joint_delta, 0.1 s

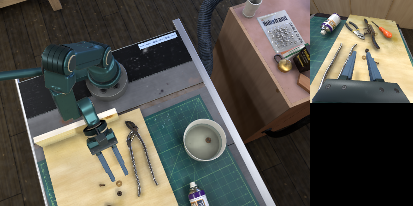R joints 39 29 138 128 46 13, 333 -66 67, 81 8 -58, 9 -100 -1, 31. Camera 455 1 922, -32 13 -94, 37 93 0

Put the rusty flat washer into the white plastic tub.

R501576507610556409500
